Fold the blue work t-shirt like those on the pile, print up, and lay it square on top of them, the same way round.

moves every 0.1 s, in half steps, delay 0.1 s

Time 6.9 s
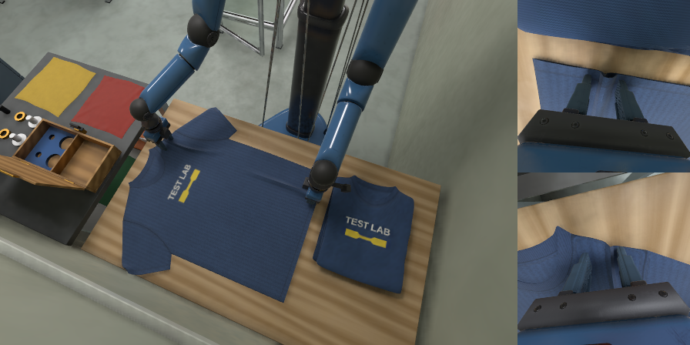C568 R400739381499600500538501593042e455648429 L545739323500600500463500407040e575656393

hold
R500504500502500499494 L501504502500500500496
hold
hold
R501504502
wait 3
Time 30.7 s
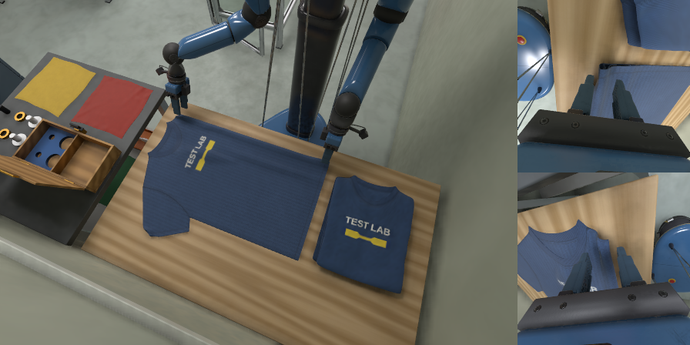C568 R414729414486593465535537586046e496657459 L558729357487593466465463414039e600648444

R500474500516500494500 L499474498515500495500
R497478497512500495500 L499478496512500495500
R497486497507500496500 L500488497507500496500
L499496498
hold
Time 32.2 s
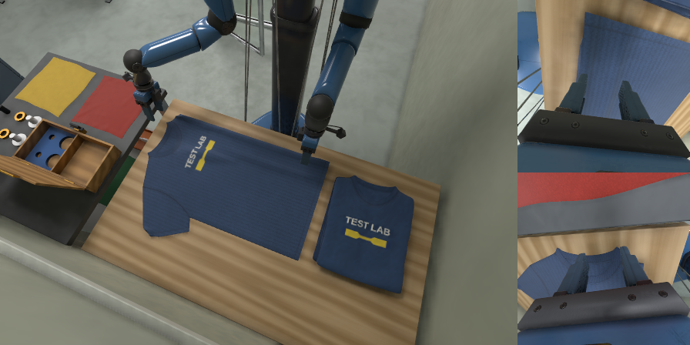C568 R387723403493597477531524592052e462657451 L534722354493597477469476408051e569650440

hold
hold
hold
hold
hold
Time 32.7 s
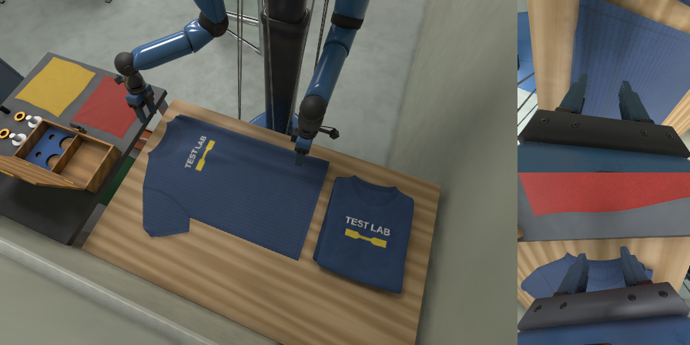C568 R386722401493597477530524592052e460657451 L534722354493597477470475408051e567650441

hold
hold
hold
hold
hold
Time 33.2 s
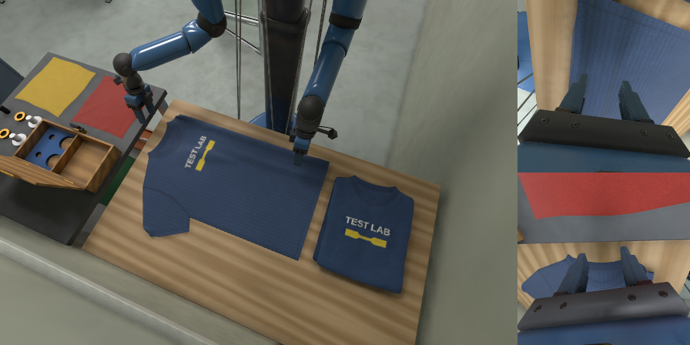C568 R385723401493597477530524592052e460657451 L533722354493597477470476408051e567650441

R501500492 L500500490
R500502480502500499500 L498500477502500499500
R498502471504502499500 L498500464504502499500
R501500464506502498500 L499500456506502498500
R503500458506502498500 L500500450506502498500
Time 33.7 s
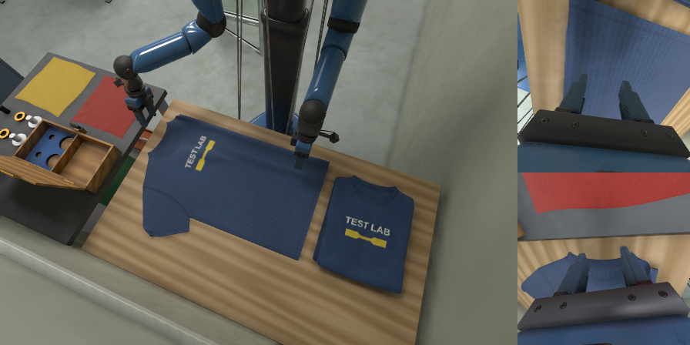C568 R385723397493598479531522592052e457657449 L533722348493597479469478407051e562653434

R507500452506502498500 L501500444506502498503
R507502450506502498500 L503502438508502497500
R506504445508502497503 L501504432508502497500
R506506441506502495500 L499506428508502497500
R503508438508502497500 L499508426508502497500
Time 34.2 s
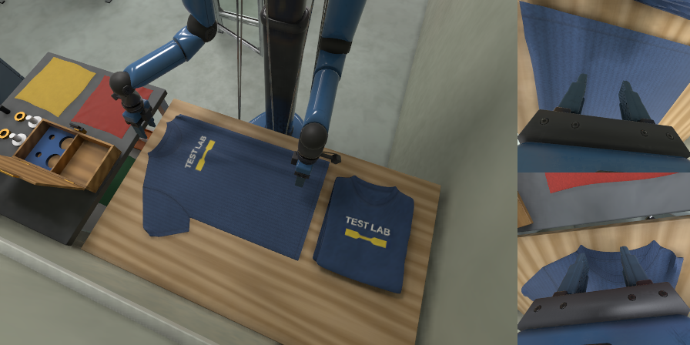C568 R387723384495599486533515593052e450657444 L533723333495599485467484407055e556657419

R506510438508502497500 L499510426508502497500
R507510440508502497500 L500512427508502497500
R506512441508502497500 L502512429508502497500
R505514444506502498500 L501514432508504497500
R506516448506502498500 L502516436506504498500
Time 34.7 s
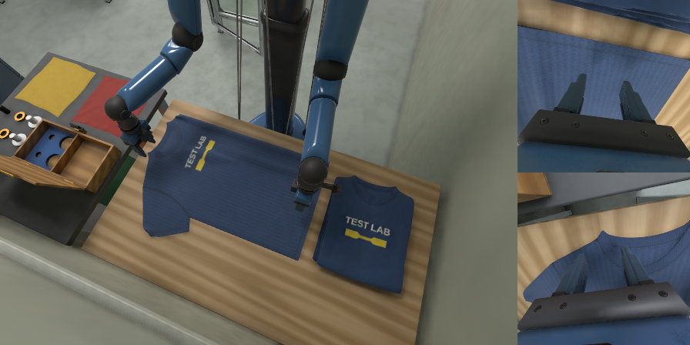C568 R388727365498600494536506593055e438654429 L533727311498600494464493407054e550655390

R504516452506502498500 L501516442506502498500
R503514458504502499500 L500514450506500498500
R504514465503502498500 L500512457504500499500
R503512470503500498500 L501512464502502499500
R503508478502500499500 L500508473502502499500
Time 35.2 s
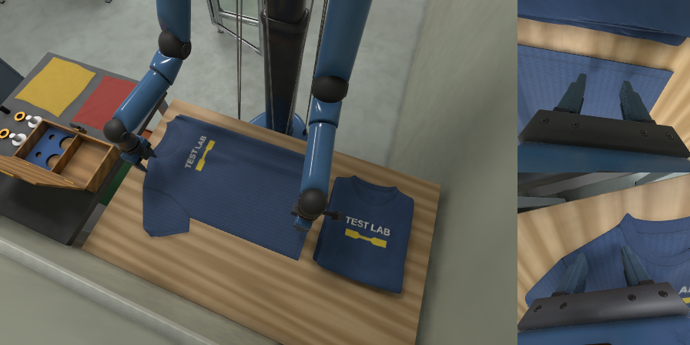C568 R389731353500600499538501593055e432649416 L533732296499600499463499407054e547649371

R502504489 L499504486
hold
R501498502500500500500
hold
hold
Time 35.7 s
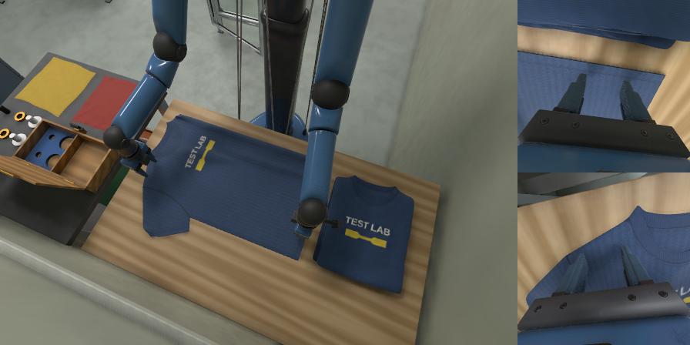C568 R389732351500600500538500593055e431648414 L533733293500600500462500407054e546648368

hold
hold
hold
hold
R501502502 L501502502
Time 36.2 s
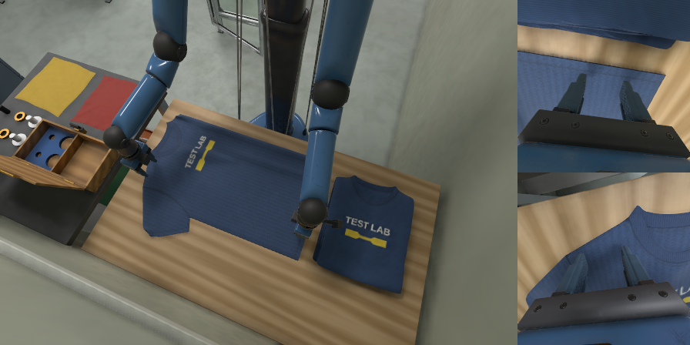C568 R390732351500600500538500593055e431648414 L533733294500600500462500407054e546648368

R502506503 L501506502
R501512502 L501510502
R500516500 L500514500
R500516500 L500518500
R500518500 L500520500
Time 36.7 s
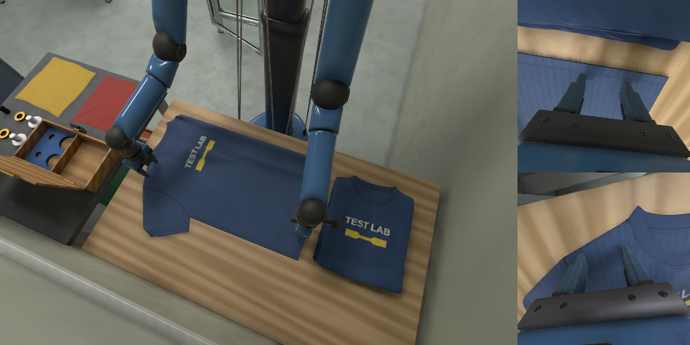C568 R390735351500600500538500593055e431648414 L533735294500600500462500407054e546648367

R500518500 L500518500
R500516500 L500516500
R500512500 L501510502
R500508500 L500506500
hold
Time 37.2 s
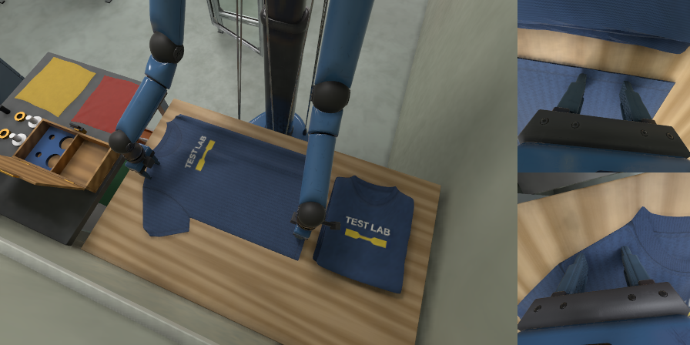C568 R390739351500600500538500593055e430647412 L533739294500600500462500407055e546646365

hold
hold
R500504500500500500495 L501506502500500500495
hold
hold
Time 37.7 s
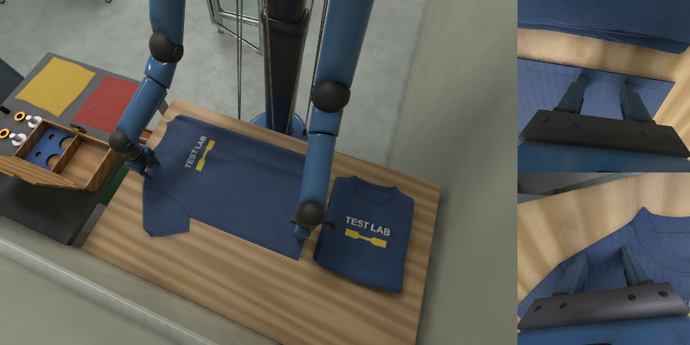C568 R390739351500600500538500593055e430647412 L533739294500600500462500407054e546646365

hold
hold
hold
R500504500500500500494 L500506500500500500494
hold
R500504500500500500497 L498506501500500500497
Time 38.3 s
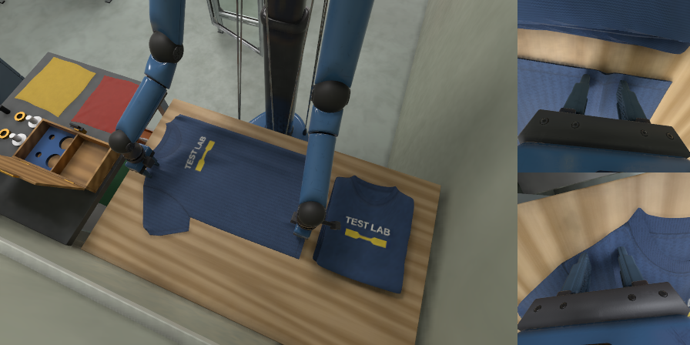C568 R390739351500600500538500593044e429647412 L533739294500600500462500407044e546646365

hold
R500504500500500500496 L500506500500500500496
hold
L501504502500500500497
hold
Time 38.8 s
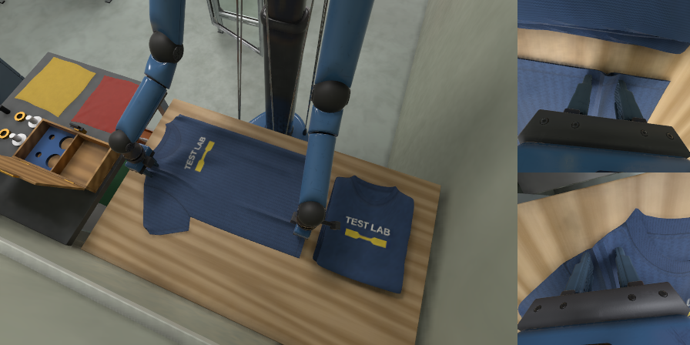C568 R390739351500600500538500593038e430647412 L533739294500600499462499407038e546646365

R500504500500500500493 L500506500502500499496
hold
hold
hold
R500502500501500502494 L501504502501500502494
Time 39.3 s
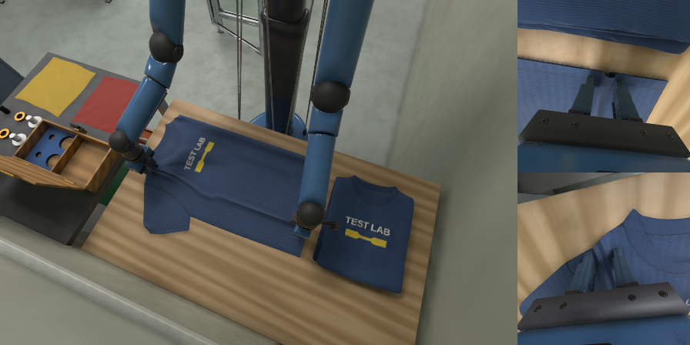C568 R390739351500600499538500593031e429647412 L533739294500600500462500407031e546646364

hold
L500504503500500500500
L500504503500500500497
L501504502500500500490
hold
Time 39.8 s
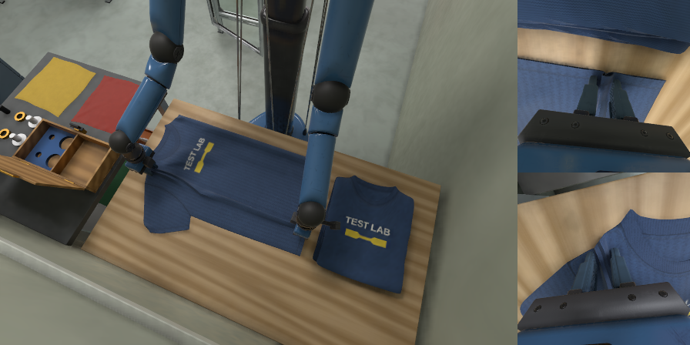C568 R390739351499600500538500593025e430647412 L533739294500600500462500407017e546646365

R500502500500500500494 L500504500500500500503
hold
hold
hold
hold
R500502500500500500497
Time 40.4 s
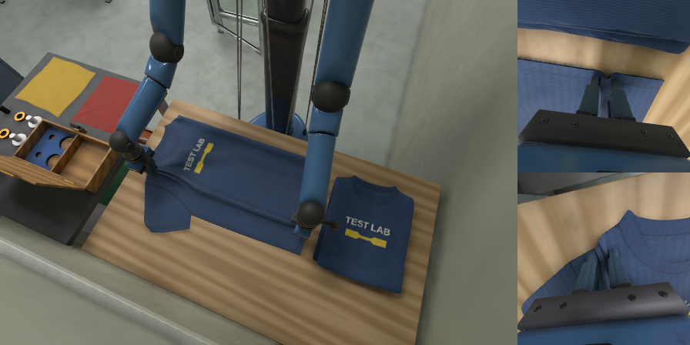C568 R390739351500600500538500593019e430647412 L533739294500600500462500407019e546646365

hold
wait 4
R500502500502500499503
hold
R500502500500500500500
hold
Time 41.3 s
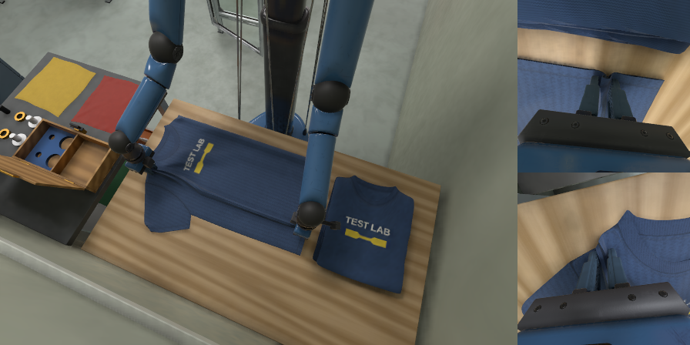C568 R390739351500600500538500593017e429647411 L533739294500600500462500407019e546646365

R500502500500500500496 L501504502500500500494
hold
L501504502502500499494
hold
R500502500500500500504
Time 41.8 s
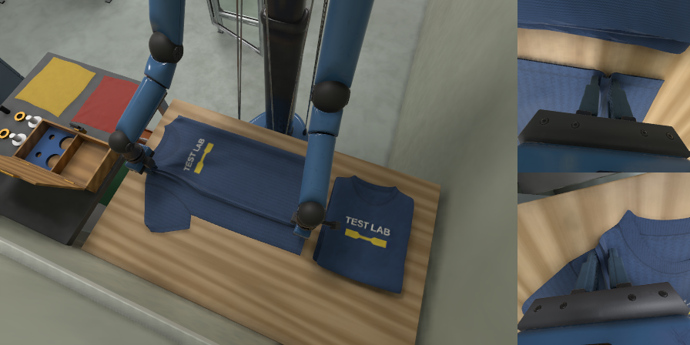C568 R390739351500600500538500593014e429647411 L533739294500600500462500407014e546646365

R500502500500500500497 L501504502500500500497
hold
hold
hold
hold
R500502500500500500497 L500504500500500500497
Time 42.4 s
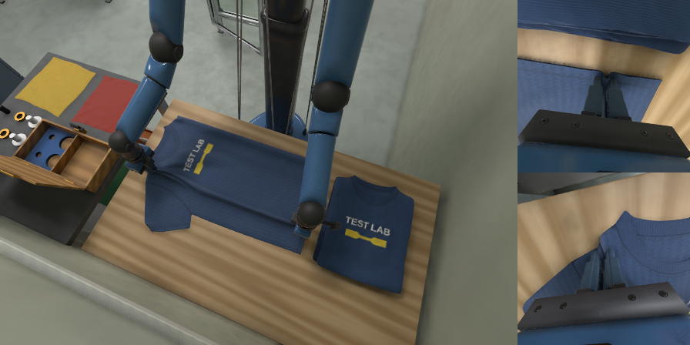C568 R390739351500600500538500593010e429647412 L533739294500600500462500407011e546646365

R500502500500500500506
hold
hold
R502502499500500500490
hold
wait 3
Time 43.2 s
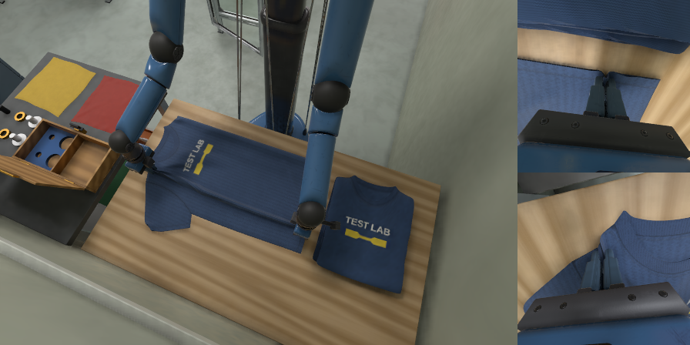C568 R390739351500600500538500593007e430647412 L533739294500600500462500407007e546646365

R500502500
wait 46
L501502502
hold
R500500500 L500502500500500500495
hold
hold
hold
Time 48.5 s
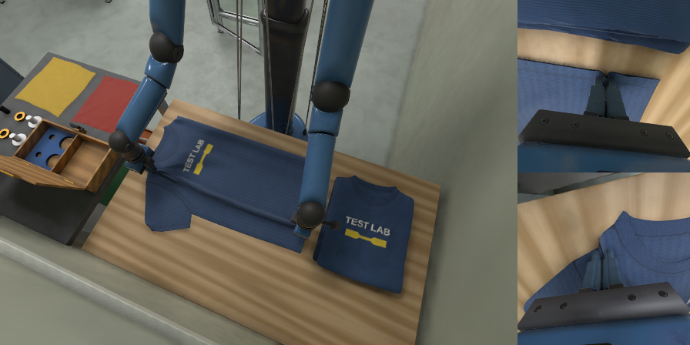C568 R390739351500600500538500593007e430647412 L533739294500600500462500407007e546646365

hold
hold
hold
R501494504 L502496506
R504486509 L504488509
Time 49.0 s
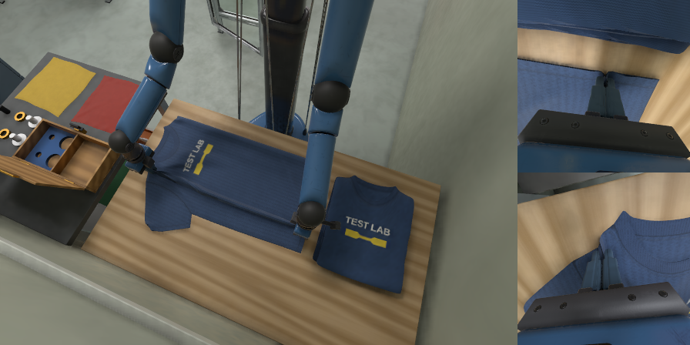C568 R390739351500600500538500593007e430647413 L533739294500600500462500407004e546647366

R505480514 L505482514
R506476515 L506476515
R507472520 L509472518
R507470520498500501500 L508468521
R508466521 L510466523498500501500
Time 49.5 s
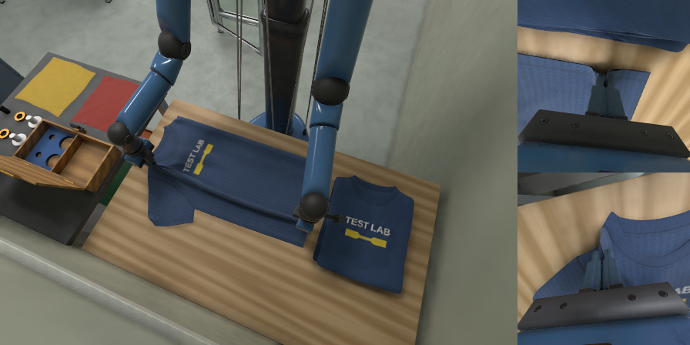C568 R391733355500600499538501593007e434650418 L535733298500600499462499407004e547650373

R511462524 L511464524
R512460526500500500500 L510460527
R512458529498500501500 L512458529500500500500
R513456530 L513454530498500501500
R513454530 L513452530
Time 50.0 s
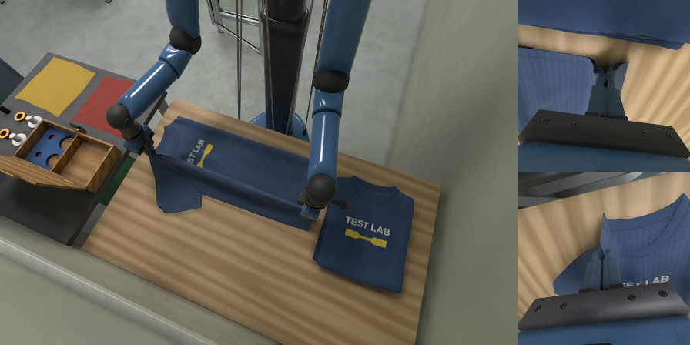C568 R394721362499600498538503592007e440654428 L538722305499600498462498407004e550654384

R512450533497500500500 L514450532498500501500
R514448535 L514450535
R514448535498500501500 L515450536497500500500
R515450536498498501500 L515450536497500500500
R514452539498498501500 L515450536498500501500
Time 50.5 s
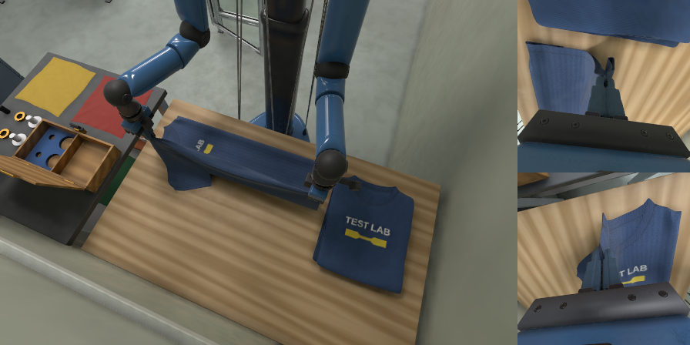C568 R398707372498600495538505592007e446657438 L542708315498600495462495408004e552657395

R514452539498500501500 L516452538498500501500
R514454539496500501500 L517456540498500501500
R516458541 L517458540498500501500
R518460541498500501500 L516460541496500501500
R517462540497500502500 L517462542
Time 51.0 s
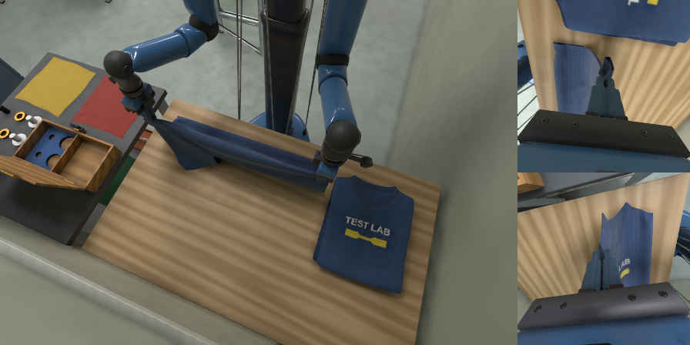C568 R403693384497600492537509592007e454657448 L547694327497600492462491408004e553657408

R516466541496500501500 L518464541497500502500
R516468541496500501500 L516468538497500502500
R515470536 L515470536
R514472535498500501500 L515472536497500500500
R512476533497500502500 L514476532496500501500
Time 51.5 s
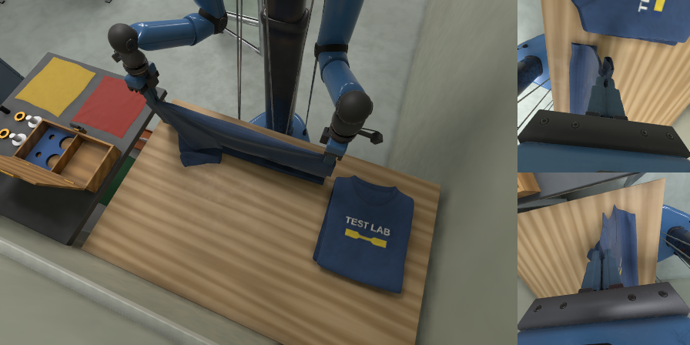C568 R408684395495599488537512592007e461657455 L551685337495599488462488408004e553657418

R513480530 L513480530
R510482527498500501500 L510482527498498501500
R508484524497500500500 L510484523497500502500
R507486520497500500500 L509486518
R506490515498500501500 L506490515
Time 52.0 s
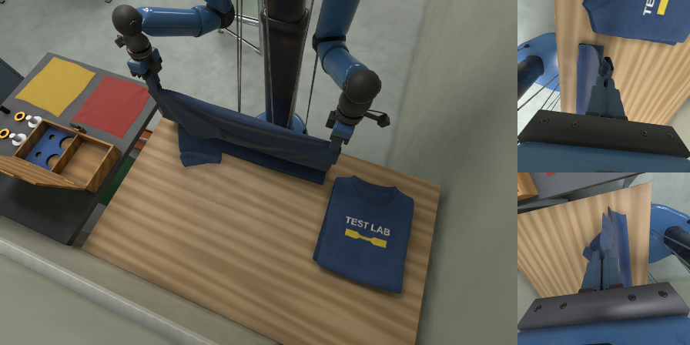C568 R410680402495599486538515591006e466656460 L554680345494599486463485409004e552656425

R503494508 L504496509
L502498503
R500500500
hold
hold
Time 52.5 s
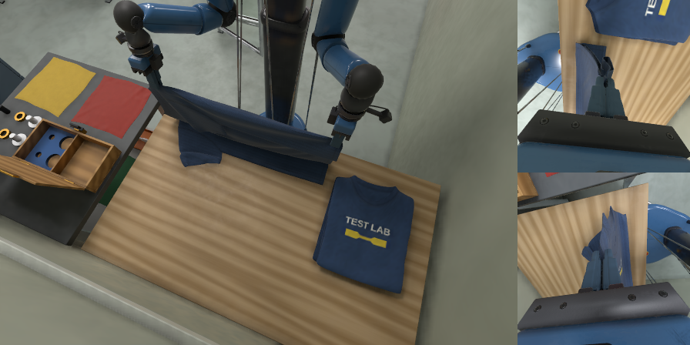C568 R411679403494599486537515591006e467655460 L555679346494599486462485409004e552656426

hold
hold
hold
hold
hold
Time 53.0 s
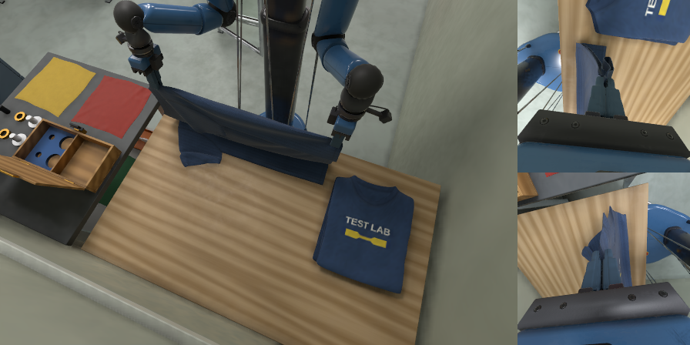C568 R411679403494599486537515591006e467655460 L555679346494599486462485409004e552656426

hold
hold
hold
hold
hold
hold
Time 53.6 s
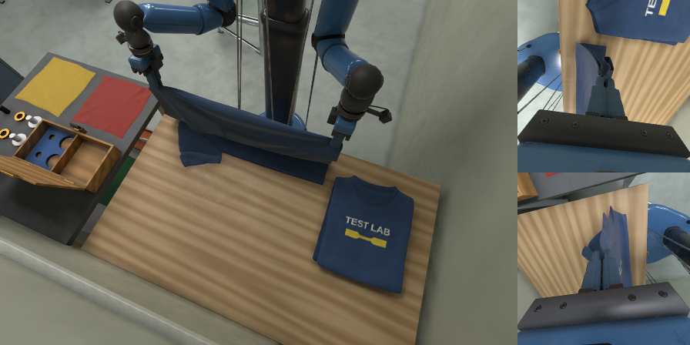C568 R411679403494599486537515591006e467655460 L555679346494599486462485409004e552656426

hold
R499504496 L498504497
R497510492 L497510492
R494514489502500499500 L496514488502500499500
R495514486 L495516486
R494518485504500499500 L494518485502500499500
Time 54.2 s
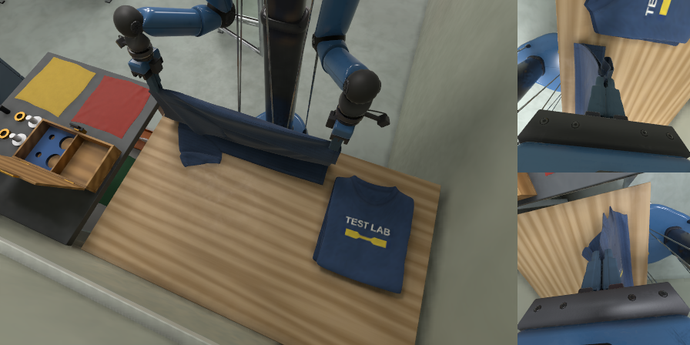C568 R410682401495599487537514592006e466656460 L554682343494599487462486408004e552656424

R492520483 L494520485503500498500
R493524480503500498500 L492522483504500499500
R492526479504500499500 L492526479504500499500
R490526477504500499500 L492528476505500496500
R490528477506500498500 L490530477505498496500
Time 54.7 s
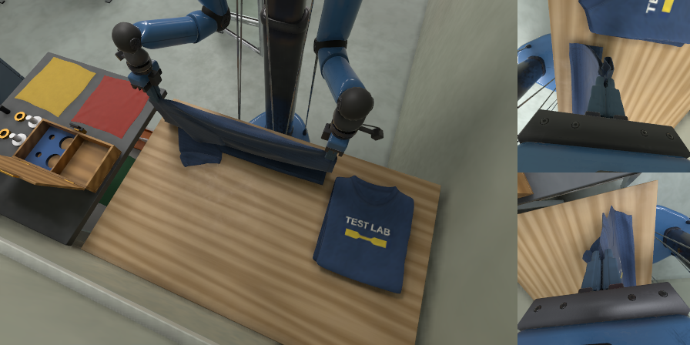C568 R408688396496599491538510592006e462656457 L552688339496600491462490408004e553657420

R489532476506500498500 L490532477506500498500
R490534473506498498500 L491534474506500498500
R488534471508498497500 L490534473508500497500
R488536471508500497500 L490536473508500497500
R488538471508500497500 L488538471508500497500
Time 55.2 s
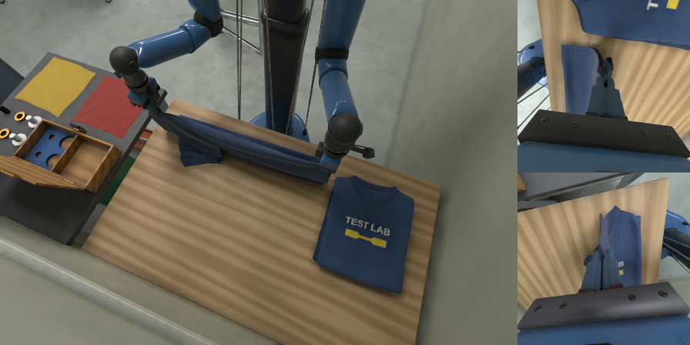C568 R405698388499600498537502593006e456657451 L549698332499600498462498407004e554657412

R487538470509500496500 L487538470509500496500
R487538470509500496500 L488538471509500496500
R487538470508500497500 L488538471508500497500
R487538470508500497500 L487538470508500497500
R487540470508500497500 L488538471508500497500
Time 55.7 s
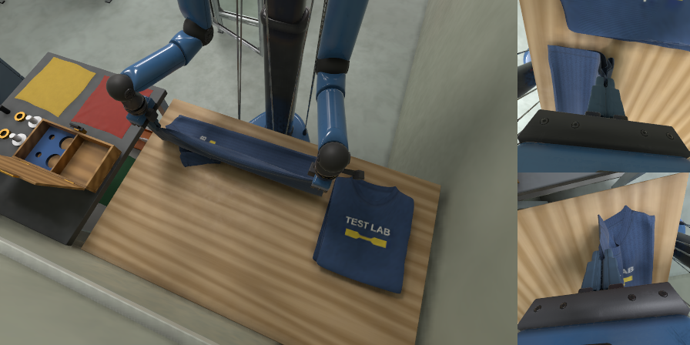C568 R402709380503600506537493592006e448657441 L545709323503600506462507408004e553657400

R487540470508500497500 L488540471508500497500
R487538470508500497500 L487538470508500497500
R487536470506500498500 L487536470506500498500
R487534470506500498500 L488536471506500498500
R488532471506500498500 L488532471506500498500
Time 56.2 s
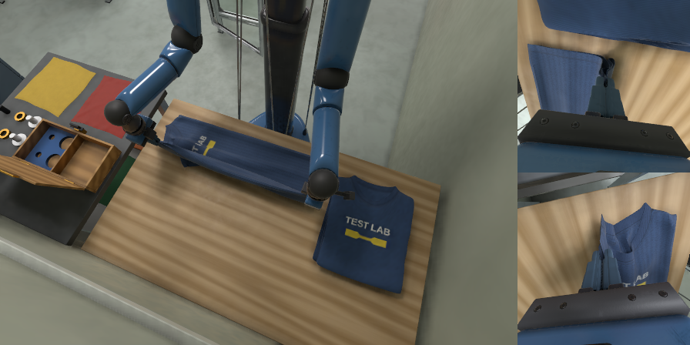C568 R398721370506599514537485592006e439654427 L542721314506599514463516409004e550654384

R488530471506500498500 L488530471506500498500
R488528471506500498500 L490528473506500498500
R490526473506500498500 L490526473503500498500
R490526473504500499500 L491524474503500498500
R489524476504500499500 L492522476504500499500
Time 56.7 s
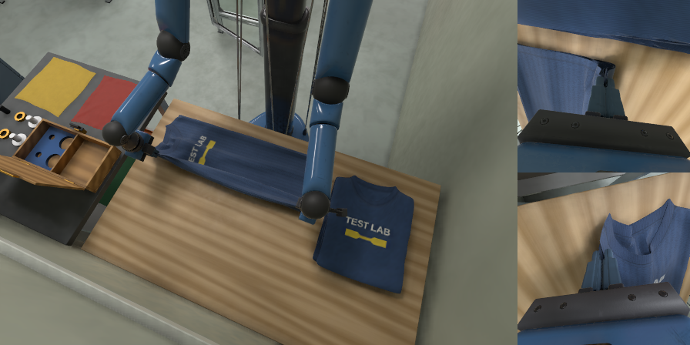C568 R395729363508598519537479591006e433650417 L539729307508598519463521409004e548650373

R490518477 L490520477504500499500
R492516479502500499500 L492518479503500498500
R491516482503500498500 L493516480503500498500
R492514483 L494512485
R495510486503500500500 L493510488502500499500
